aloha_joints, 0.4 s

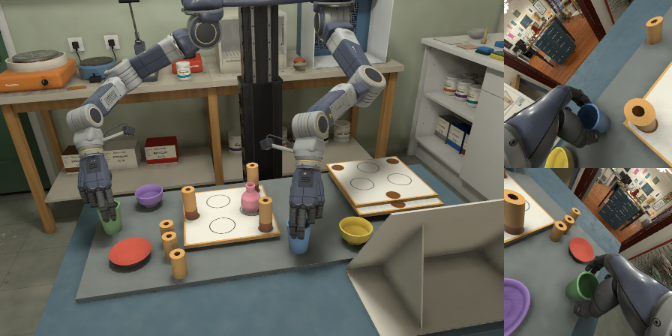R joints 89 65 -88 71 85 -51 -34, 471 -521 82, 0 -1 -100, 99 16 0, 71, tips 15 4 124, 24 89 125, 6 90 125, -10 41 66, -21 39 60. L joints -3 64 -70 45 39 -52 32, 650 -63 80, 0 1 -100, -94 35 1, 49, tips 15 -15 124, 23 -79 125, 6 -79 125, -10 -40 64, -21 -39 58. Torso joints 644. Base. Camera 1366 -284 649, -86 14 -48, 18 98 -3
[-0.050, 1.112, -1.214, 0.793, 0.679, -0.911, 0.550, 0.51, 0.015, -0.015, 0.124, 0.023, -0.079, 0.125, 0.006, -0.079, 0.125, -0.010, -0.040, 0.064, -0.021, -0.039, 0.058, 1.547, 1.127, -1.532, 1.236, 1.482, -0.893, -0.601, 0.74, 0.015, 0.004, 0.124, 0.024, 0.089, 0.125, 0.006, 0.090, 0.125, -0.010, 0.041, 0.066, -0.021, 0.039, 0.060, 0.644, 0.000, 0.000, 0.000]

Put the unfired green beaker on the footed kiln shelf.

[-0.039, 1.138, -1.226, 0.834, 0.693, -0.951, 0.568, 0.34, 0.015, -0.028, 0.122, 0.023, -0.071, 0.124, 0.006, -0.070, 0.123, -0.010, -0.040, 0.059, -0.020, -0.039, 0.055, 1.548, 1.126, -1.532, 1.236, 1.481, -0.892, -0.602, 0.74, 0.015, 0.004, 0.125, 0.024, 0.090, 0.125, 0.007, 0.090, 0.125, -0.010, 0.040, 0.065, -0.021, 0.039, 0.060, 0.645, 0.000, 0.000, 0.000]
